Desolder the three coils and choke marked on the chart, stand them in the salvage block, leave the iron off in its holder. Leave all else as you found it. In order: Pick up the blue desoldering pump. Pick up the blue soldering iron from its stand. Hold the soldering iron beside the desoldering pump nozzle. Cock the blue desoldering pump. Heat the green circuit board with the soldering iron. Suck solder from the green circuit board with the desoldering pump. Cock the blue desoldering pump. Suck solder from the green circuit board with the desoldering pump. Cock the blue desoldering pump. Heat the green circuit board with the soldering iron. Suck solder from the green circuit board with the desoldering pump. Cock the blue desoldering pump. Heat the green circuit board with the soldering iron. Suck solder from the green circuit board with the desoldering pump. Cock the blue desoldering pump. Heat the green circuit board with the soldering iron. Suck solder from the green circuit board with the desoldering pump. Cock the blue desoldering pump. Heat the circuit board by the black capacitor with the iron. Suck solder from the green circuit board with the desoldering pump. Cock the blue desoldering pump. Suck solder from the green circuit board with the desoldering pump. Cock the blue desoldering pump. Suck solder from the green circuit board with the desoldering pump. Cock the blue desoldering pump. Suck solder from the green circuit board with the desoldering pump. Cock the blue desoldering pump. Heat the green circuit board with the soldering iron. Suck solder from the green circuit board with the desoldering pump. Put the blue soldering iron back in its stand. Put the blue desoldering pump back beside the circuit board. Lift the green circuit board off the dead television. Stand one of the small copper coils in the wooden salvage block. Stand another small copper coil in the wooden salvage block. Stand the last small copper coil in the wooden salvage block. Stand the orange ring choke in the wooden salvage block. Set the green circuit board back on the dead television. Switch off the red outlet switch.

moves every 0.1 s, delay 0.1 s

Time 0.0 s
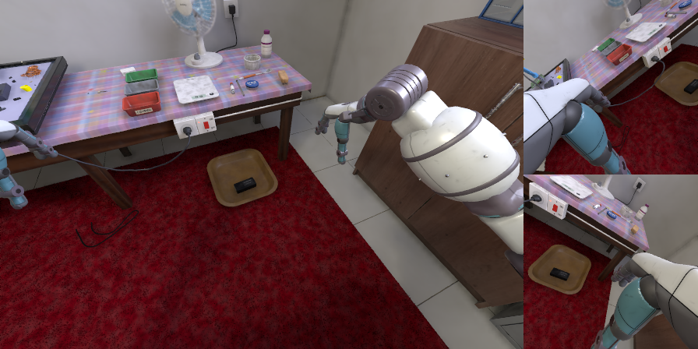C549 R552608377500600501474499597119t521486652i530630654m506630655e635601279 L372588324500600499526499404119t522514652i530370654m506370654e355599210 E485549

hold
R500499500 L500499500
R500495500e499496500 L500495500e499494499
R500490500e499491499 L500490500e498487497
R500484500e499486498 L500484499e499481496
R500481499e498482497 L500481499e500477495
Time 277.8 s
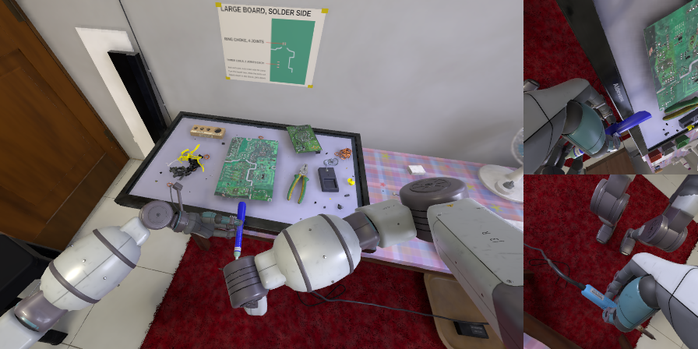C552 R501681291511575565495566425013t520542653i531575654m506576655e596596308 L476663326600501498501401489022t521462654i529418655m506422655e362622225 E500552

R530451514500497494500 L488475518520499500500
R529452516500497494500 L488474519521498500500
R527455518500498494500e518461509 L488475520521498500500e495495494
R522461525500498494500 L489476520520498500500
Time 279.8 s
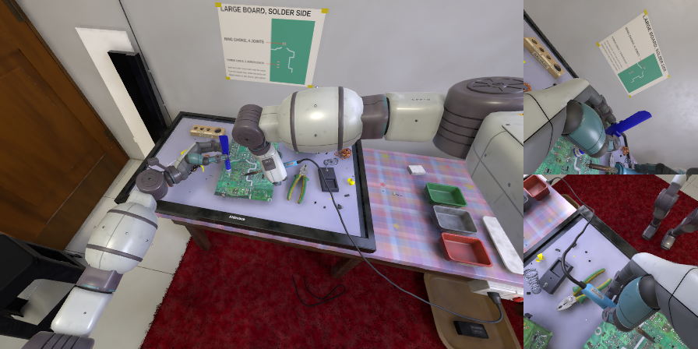C552 R512642375521572566524562425012t521542653i531575654m506575655e588557326 L463636383600501508508495400022t521462654i529418655m506422655e397643240 E500552

R477517515 L500517506
R484511509 L500513501
L500505500500499500500
hold
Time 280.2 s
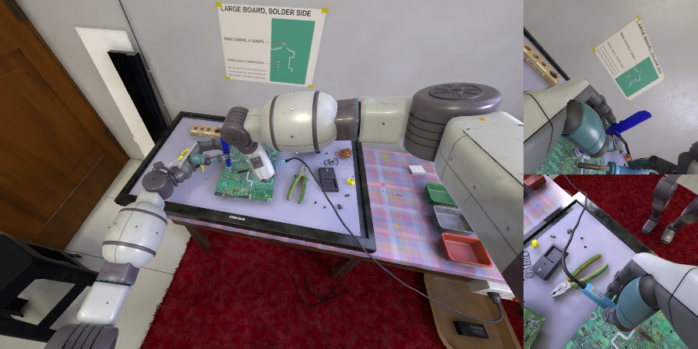C552 R505648380522571566524562425012t521542653i531575654m506575655e580561328 L463642386600500509509500400022t521462654i529418655m506422655e403645242 E500552

R501500499
hold
R500501500500499500500t502529488
R500500500
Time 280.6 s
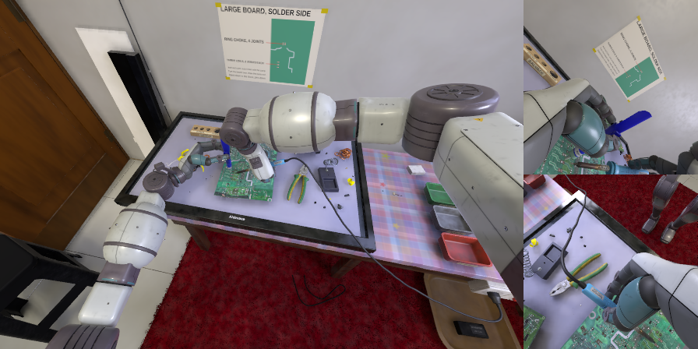C552 R505648380521571567524563426012t521542653i531575654m506575655e580561328 L463642386600500509509500400022t521462654i529418655m506422655e403645241 E500552

L499499499
hold
hold
hold
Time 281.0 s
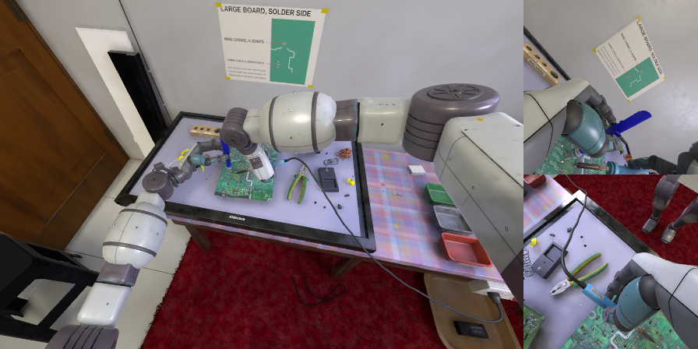C552 R505648380521571567524563426012t521542653i531575654m506575655e580561328 L463642386600500509509500400022t521462654i529418655m506422655e402645241 E500552

R495503504 L501500501
R491505508 L501501501
R491506507 L501501501501500500500
R496505503 L500502500
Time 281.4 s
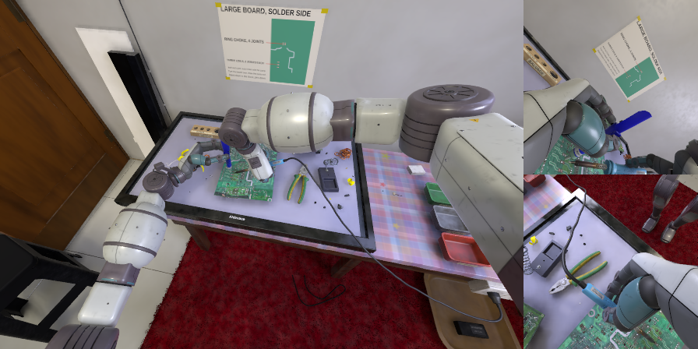C552 R502649382521571567524562426012t521542653i531575654m506575655e577562328 L463642386600500509509500400022t521462654i529418655m506422655e403645242 E500552

R499504500500499501500 L501501500
R500503500 L502501500
R500501500 L502501500t500494499m500503499
R500501499 L501502500
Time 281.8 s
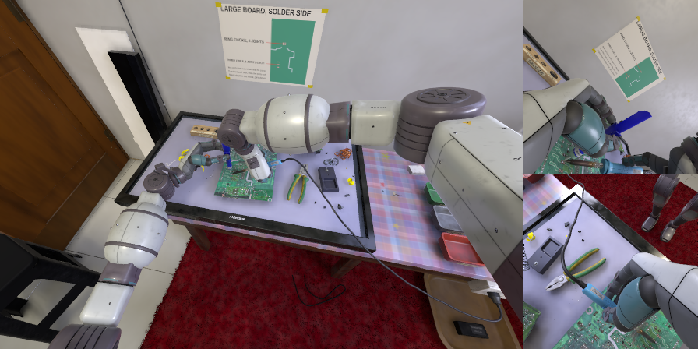C552 R502651382520572567524563426012t521542653i531575654m506575655e577563328 L463642386600500509509501400022t521462654i529418655m506422655e404646242 E500552

hold
hold
hold
hold
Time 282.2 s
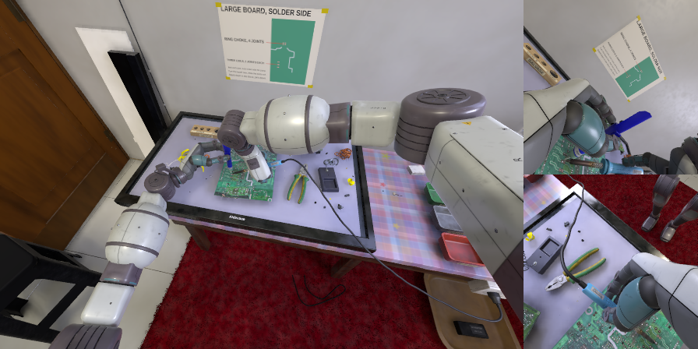C552 R502651382520572567524563426012t521542653i531575654m506575655e577563328 L464643386600500509509501400022t521462654i529418655m506422655e404646242 E500552

hold
L501499500
hold
hold
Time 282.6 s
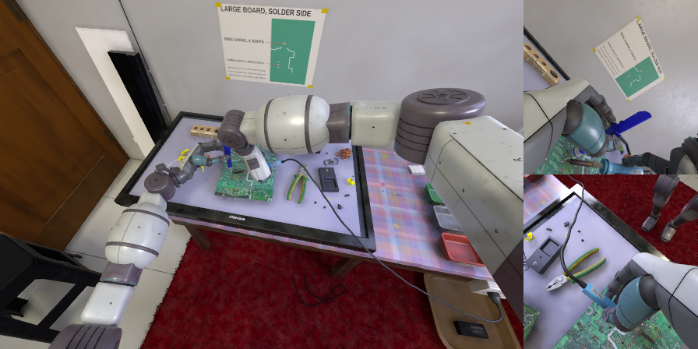C552 R502651382520572567524563426012t521542653i531575654m506575655e577563328 L464642386600500509509501400022t521462654i529418655m506422655e404646242 E500552

hold
hold
Rt501529489
hold
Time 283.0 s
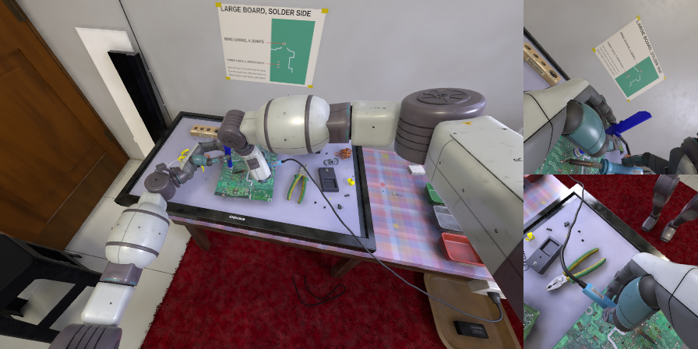C552 R502651382520572567524563426012t521542653i531575654m506575655e577563328 L464642386600500509509501400022t521462654i529418655m506422655e404646242 E500552

hold
L500501500
hold
hold
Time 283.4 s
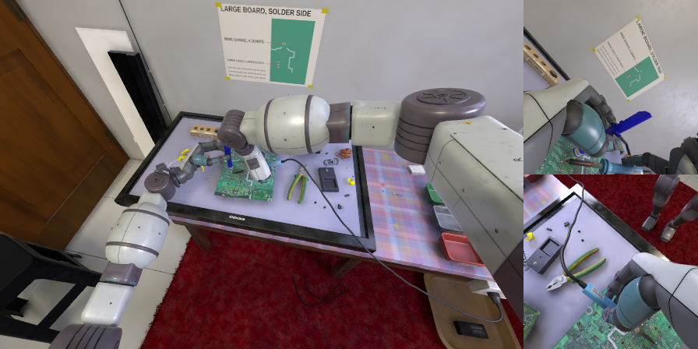C552 R502651382520572567524563426012t521542653i531575654m506575655e577563328 L464643386600500509509501400022t521462654i529418655m506422655e404646242 E500552

hold
hold
hold
hold
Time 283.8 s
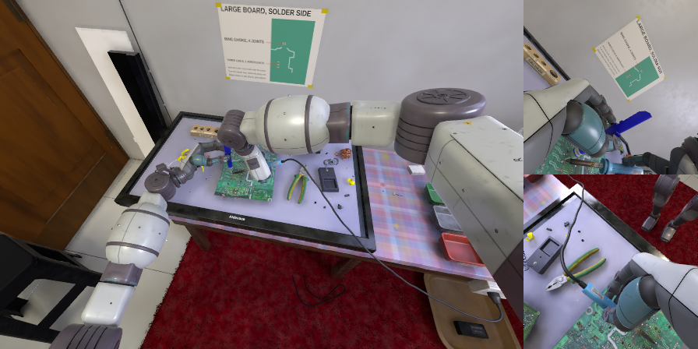C552 R502651382520572567524563426012t521542653i531575654m506575655e577563328 L464643386600500509509501400022t521462654i529418655m506422655e404646242 E500552

hold
hold
hold
hold
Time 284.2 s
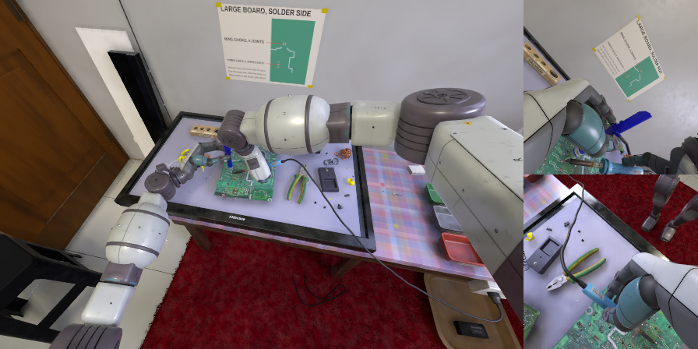C552 R502651382520572567524563426012t521542653i531575654m506575655e577563328 L464643386600500509509501400022t521462654i529418655m506422655e404646242 E500552

hold
hold
L500501500
hold
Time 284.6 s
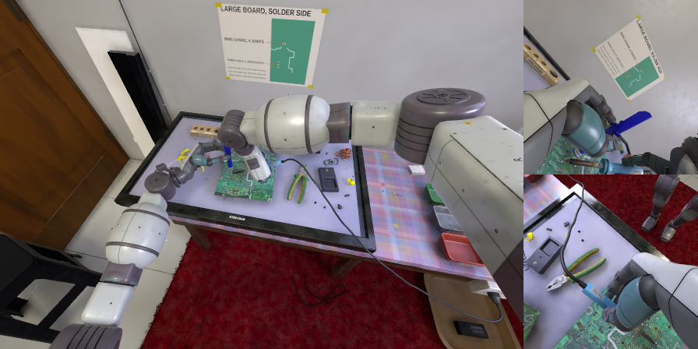C552 R502651382520572567524563426012t521542653i531575654m506575655e577563328 L464643386600500509509501400022t521462654i529418655m506422655e404646242 E500552

hold
Rt500529488
hold
hold
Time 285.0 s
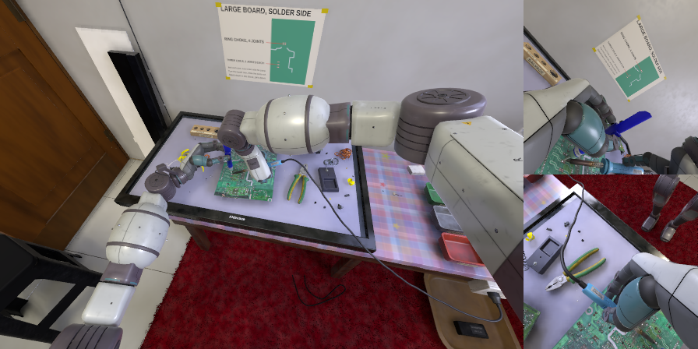C552 R502651382520572567524563426012t521542653i531575654m506575655e577563328 L464643386600500509509501400022t521462654i529418655m506422655e404646242 E500552

hold
hold
hold
hold
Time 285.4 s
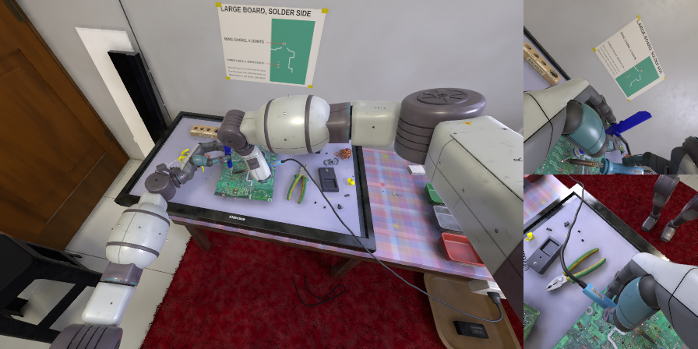C552 R502651382520572567524563426012t521542653i531575654m506575655e577563328 L464643386600500509509501400022t521462654i529418655m506422655e404646242 E500552

hold
hold
hold
L500501499
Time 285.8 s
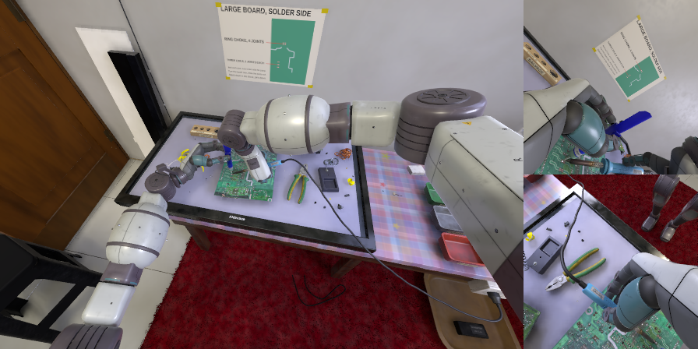C552 R502651382520572567524563426012t521542653i531575654m506575655e577563328 L464643386600500509509501400022t521462654i529418655m506422655e404646242 E500552

hold
hold
hold
hold
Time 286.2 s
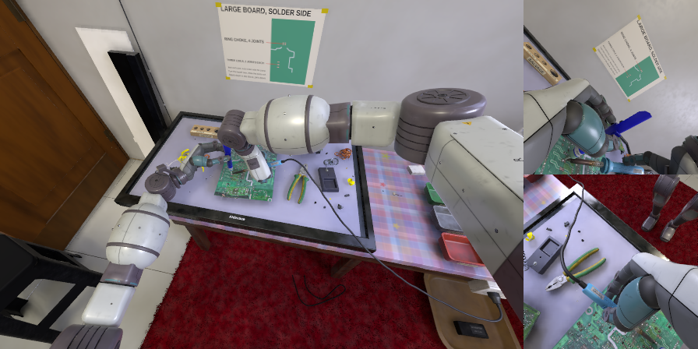C552 R502651382520572567524563426012t521542653i531575654m506575655e577563328 L464643386600500509509501400022t521462654i529418655m506422655e404646241 E500552

hold
hold
hold
hold
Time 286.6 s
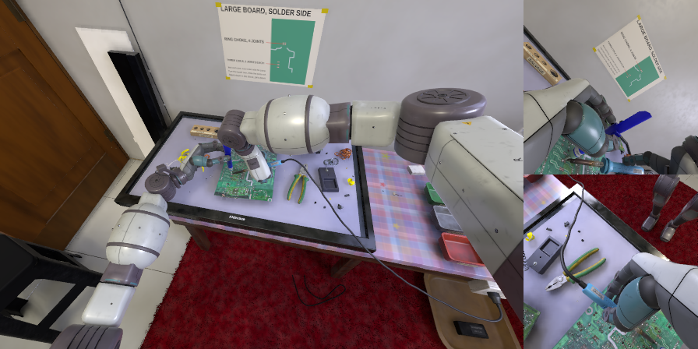C552 R502651382520572567524563426012t521542653i531575654m506575655e577563328 L464643386600500509509501400022t521462654i529418655m506422655e404646241 E500552

hold
hold
hold
L500501500
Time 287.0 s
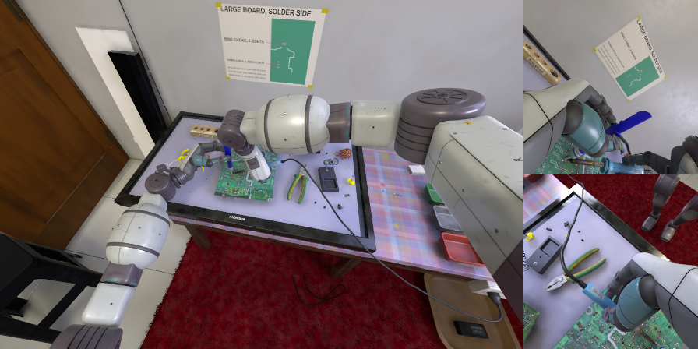C552 R502651382520572567524563426012t521542653i531575654m506575655e577563328 L464643386600500509509501400022t521462654i529418655m506422655e404646241 E500552

hold
hold
hold
hold
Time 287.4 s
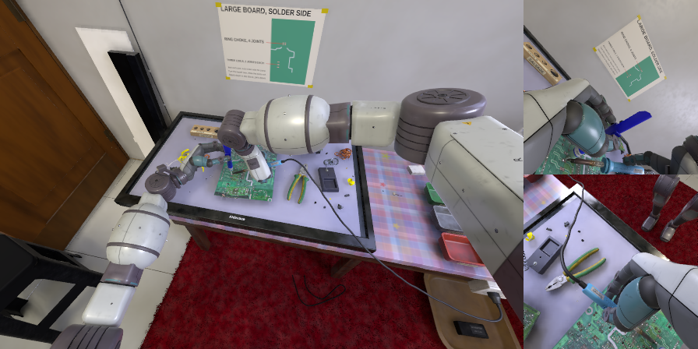C552 R502651382520572567524563426012t521542653i531575654m506575655e577563328 L464644386600500509509501400022t521462654i529418655m506422655e404646241 E500552

hold
hold
R504498500 L500502500
R508497500 L499504500
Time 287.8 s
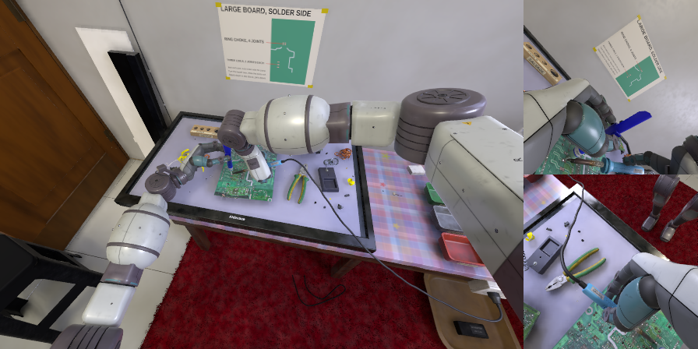C552 R502651382520572567524563426012t521542653i531575654m506575655e578563328 L464644386600500509509501400022t521462654i529418655m506422655e405646241 E500552

R507497500
L500501500
hold
hold
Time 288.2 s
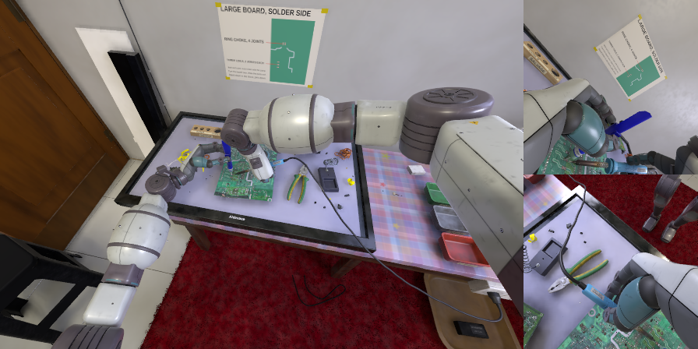C552 R504651382520572567524563426012t520542653i531575654m506575655e579562328 L464645386600500509509501400022t521462654i529418655m506422655e405646241 E500552

Lt501490497i500505499m500504498
Lt501485495i500509498m500505498
Lt501483495i500510498m500506498
Lm500507498
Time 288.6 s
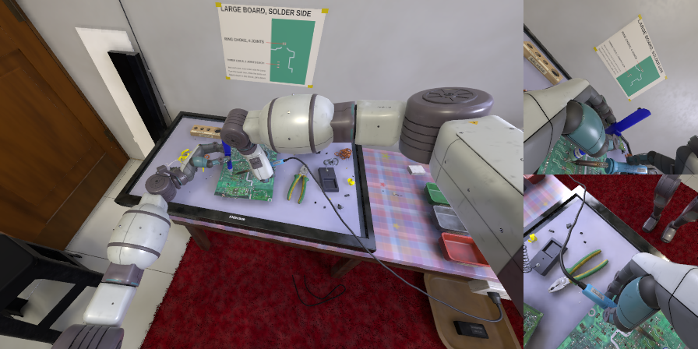C552 R504651382520572567524563426012t520542653i531575654m506575655e579562328 L464645386600500509509501400019t522461653i529419654m506423655e405646241 E500552

hold
hold
R504495499 L500493500
R508490498 L500486500
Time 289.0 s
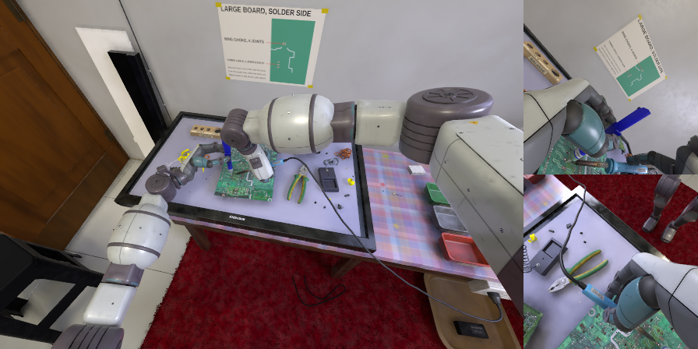C552 R504651382520572567524563426012t520542653i531575654m506575655e580562327 L464645386600500509509501400019t521460653i529420655m505423655e405646241 E500552

R510486497 L500480500
R509488496e510491499 L501482499
R505493498e505492500 L500488500
R502497500
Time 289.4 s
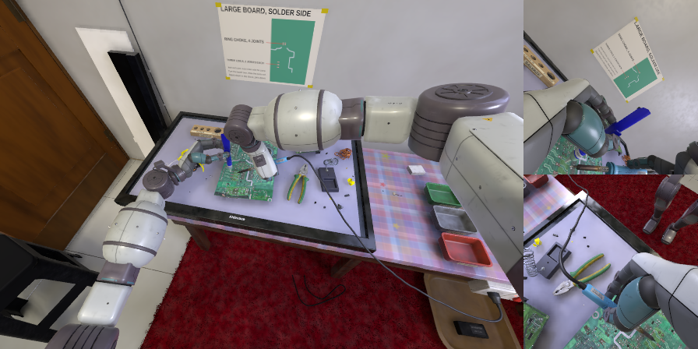C552 R507646381520572567524563426012t520542653i531575654m506575655e584559327 L464638386600500509509501400019t521460653i529420655m505423655e402645242 E500552

hold
L500500500
hold
R508493494 L496497494e492498495
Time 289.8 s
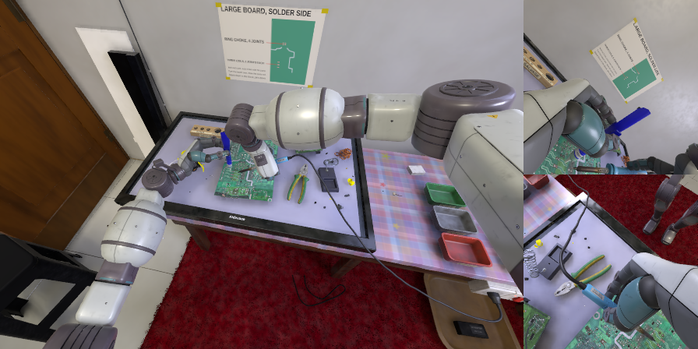C552 R508646381520572567524563426012t520542653i531575654m506575655e584559327 L464637386600500509509501400019t521460653i529420655m505423655e402645242 E500552

R521482485 L488493485498501500500
R527479472500501500500 L485492476494501500500
R521487460500502502500 L489495472489501499500
R510499452500502503500 L495501470486501499500
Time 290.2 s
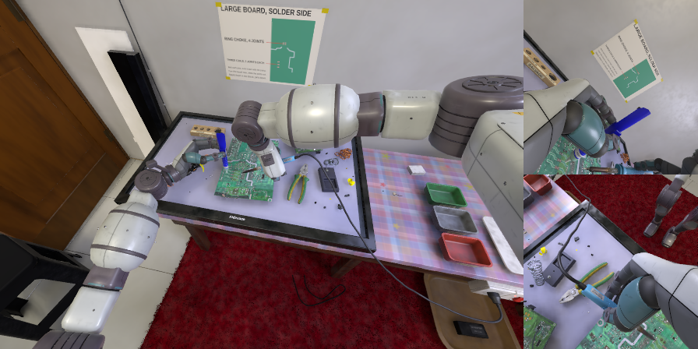C552 R515640373520572567523563426012t520542653i531575654m506576655e595556324 L460635379600500509509495400019t521460653i529420655m505423655e391642234 E500552

R503506449500502504500e520507490 L497503470484501499500
R500509446500503504500e516509491 L498504470483502499500
R500510445500503504500e516512490 L499504470482502499500
R500510444499503504500e514514490 L499503470482502500500
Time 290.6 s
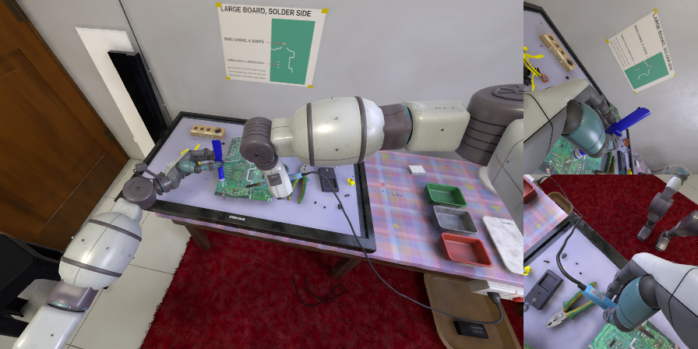C552 R517642352518572567517565426012t520542652i531575654m506576655e603559319 L458636367600501508507473404019t521460653i529419655m505423655e376634226 E500552

R500510444499503505500e512514490 L499503469482502500500
R499510445499503505500e511516490 L499504469482502500500
R499510445500503505500e510517490 L499505470482502499500
R499509445500502504500e507517491 L499505471483502500500
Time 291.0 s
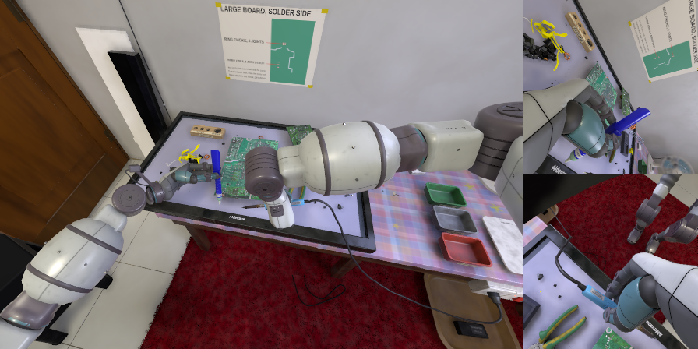C552 R517646330516573566510565425012t519542652i531575654m506576655e608565316 L458638355600502506506450414019t521460653i529419655m505423655e362623221 E500552

R500509445500502504500e506518491 L499506470483502500500
R499510446499503504500e504521491 L500506471482502500500t499485495m501507497
R498512447499503505500e501523491 L502508472482502499500
R493516452500503505500e495525493 L504511473482502499500
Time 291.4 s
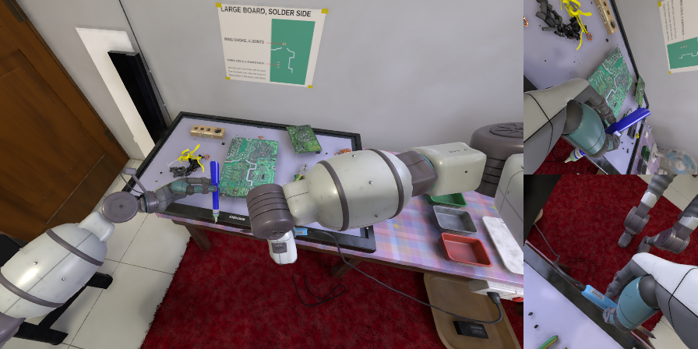C552 R516650308514574566503566425012t519542652i531575654m506576655e609574312 L458641343600502504504430429019t521460653i529420655m506423655e353614218 E500552

R487523459500502504500 L506516472482502500500
R479530468500502503500 L508520471482502500500
R473536475499502503500 L511524472483502500500
R470539478499502504500 L513526474483502499500
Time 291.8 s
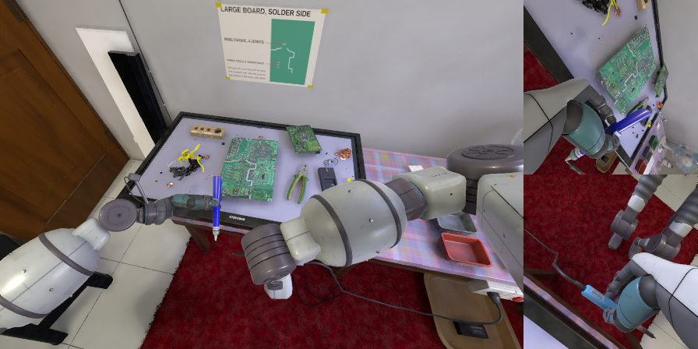C552 R510661293513574566497567425012t519542652i531574654m506576655e601587311 L460647331600502502502414448019t521460653i529420655m506423655e350610216 E500552

R469540479500502504500 L514527474482502500500
R469541480500502504500 L514528475482502500500
R469541480500501504500 L514528475483502500500
R472541483500501504500 L515528476484501500500
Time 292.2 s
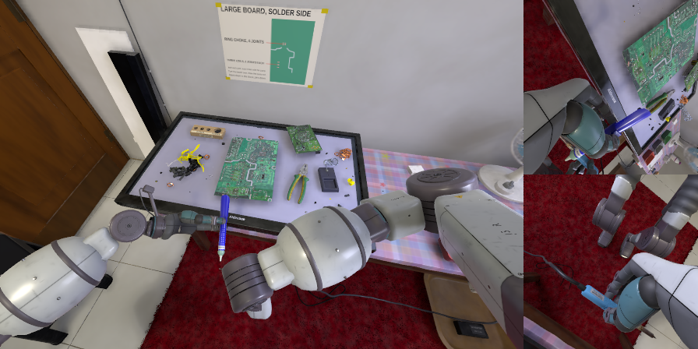C552 R499675286512575565492566425012t519542652i531574654m506576655e592598308 L465657322600501500501405468019t521460653i529420655m506423655e351611216 E500552

R477542487 L516527477485501500500
R484543493 L517526481488501500500
R489545498500500501500e488518490 L519524485492501500500
R494536506e494509495 L518522490496501500500
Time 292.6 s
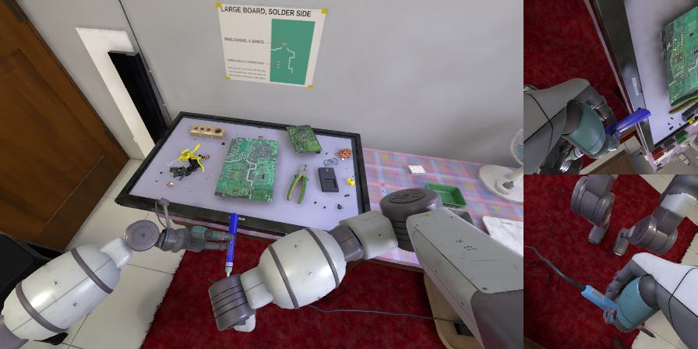C552 R489695280511575565490566426012t519542652i531574654m506576655e582612302 L473669312600500499499401489019t521460653i529420655m506423655e356617216 E500552

R498519515 L519520493
R500504524t503528489 L514519496
R501499529 L509517498
R501499525 L503513500
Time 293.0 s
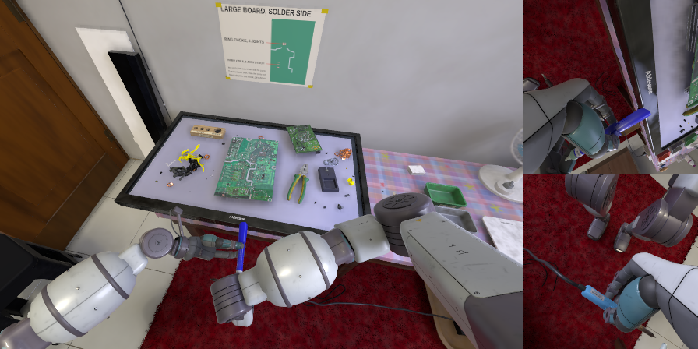C552 R488702287510575565489566426013t519542652i531574654m506576655e582610304 L479677309600499498499400491019t521460653i529420655m506423655e361622216 E500552

hold
R500500503 L501501500500500501500
Lt501485496
hold
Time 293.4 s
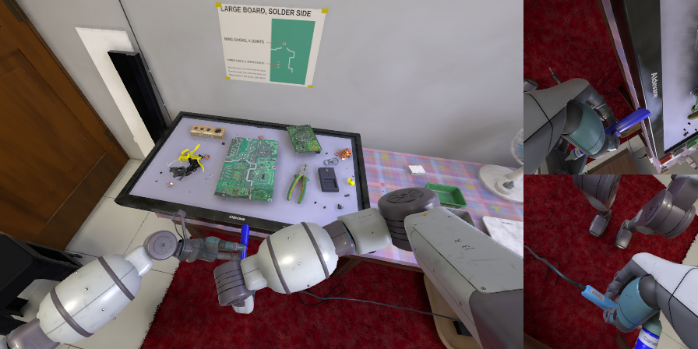C552 R488702292510575565489566426013t519542652i531574654m506576655e583609304 L480679309600500498500400491019t521460653i529420655m506423655e361623216 E500552

R500499501 L500500501
R500499508 L499501503499500501500
R500500516 L499501505498499502500
R501500519 L499501505497499502500
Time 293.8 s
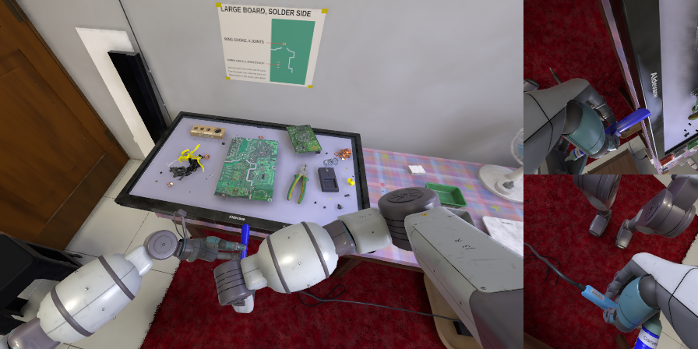C552 R488701294510575565489566426013t519542652i531574654m506576655e583608305 L480680310600501498501400492019t521461653i529420655m506423655e362623218 E500552

R501500517 L500500505497499502500
R500500514t504529489 L500500506
R500500513 L500499508500500501500
R500500515 L500499510
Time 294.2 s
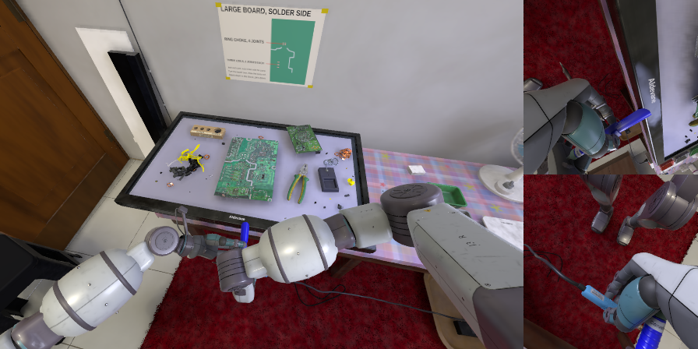C552 R488702300510575566489566426013t519542653i531575654m506576655e583606306 L480680312600503499503400495019t521460653i529420655m506423655e362623220 E500552

R501500519 L501498512
R501501521 L501499514
R502501522 L501498516
R501501523 L501498515
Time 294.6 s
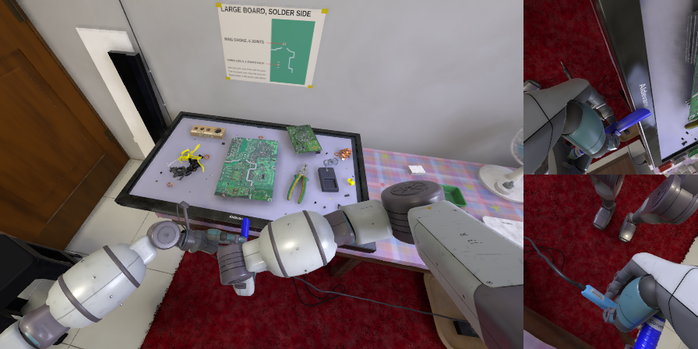C552 R488701305509574567490568427013t520542653i531575654m506576655e583605307 L480680318600504499503400495019t521460653i530419655m506422655e364625224 E500552

R502501522e501491506 L501498514
R502501521e501491506 L500499512t500487496i500511497m500509496
R502501519t505529489 L500499509
R502502515 L500499505
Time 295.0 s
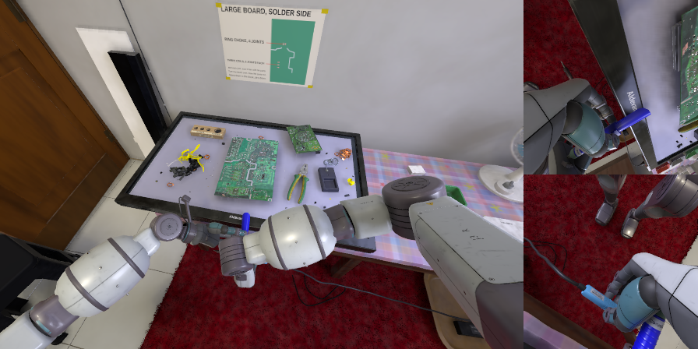C552 R488701311509573568490569428013t520542653i531575654m506576655e583603309 L480680323600503499503400495019t521459653i530418655m506421655e366626227 E500552

R502502513
R502502511
hold
hold
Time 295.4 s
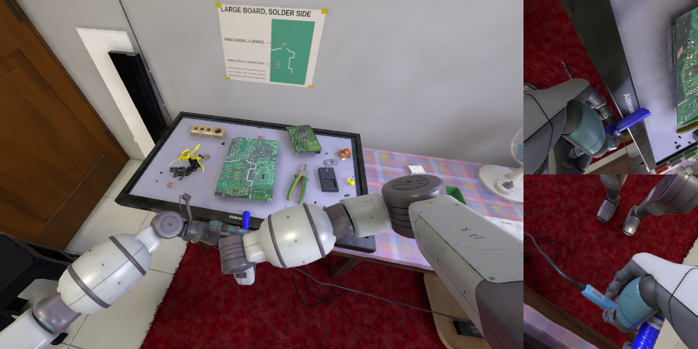C552 R488701312509571570490570429013t520542653i531575654m506576655e583603309 L480680324600504499504400495019t521459653i530418655m506421655e366626227 E500552

hold
hold
L500500501498500499500t500491497i500509497m501507497
L500501501497501498500t500497499i500503499m500503499
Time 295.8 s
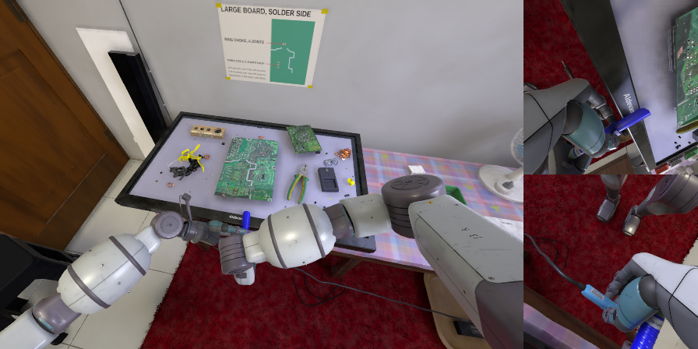C552 R488701312509571570491570429013t520542653i531575654m506576655e583603309 L480680323600504499504400495019t521459653i530418655m506421655e366626227 E500552

L500502501497501497500t500501500i500499500m499500500
L500503501497501497500m500499500
L500503501
Lt501500500i500501500m500499500
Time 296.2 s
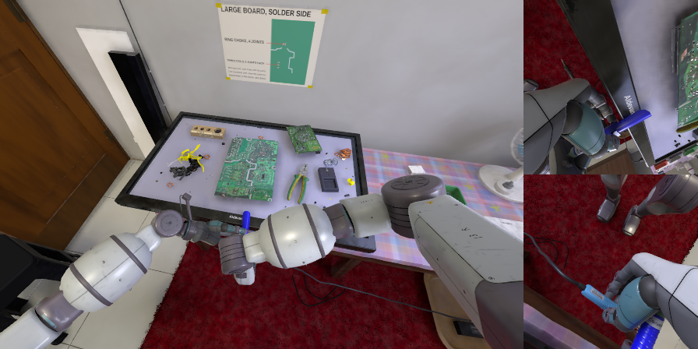C552 R488701312509571570491570430013t520542653i531575654m506576655e583603309 L480680324600500498500400499023t521462653i530416655m506420655e367627228 E500552

Lt501502500i500498500m500497500
Lt501503500i500497500m500496500
Li500497500m500498500
Lt500502500i500500499
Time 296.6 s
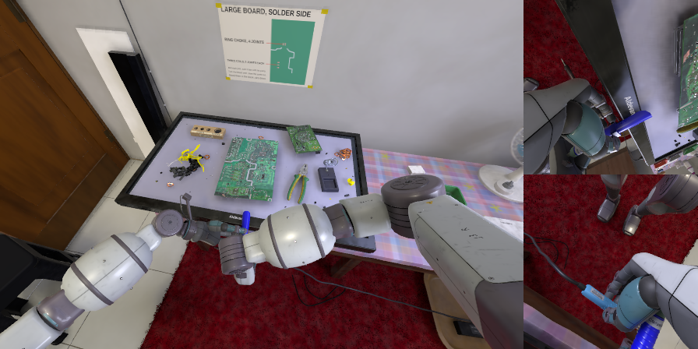C552 R488701312509571570491570430013t520542653i531575654m506576655e583603309 L480680324600500498500400499029t521464653i530413655m506416655e367627228 E500552

Lt500502500i500503500
L500502501i500504500
L500502502499500500500i500503500
Lt500501500
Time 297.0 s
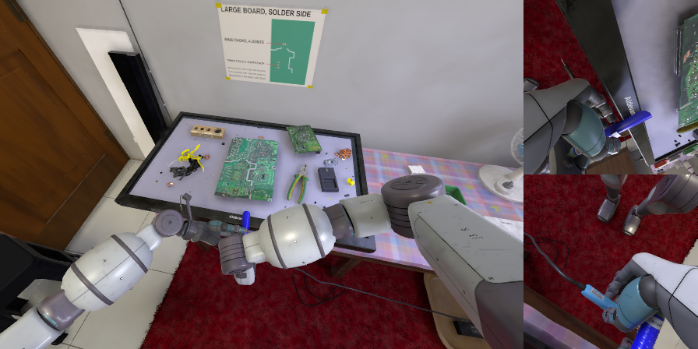C552 R488701312509571570491570430013t520542653i531575654m506576655e583603309 L480681324600500497500400499029t521466653i530416655m506416655e367627229 E500552

hold
hold
Lt500497500i500505500m500505500
L499501500t500495500i500506500m500506500
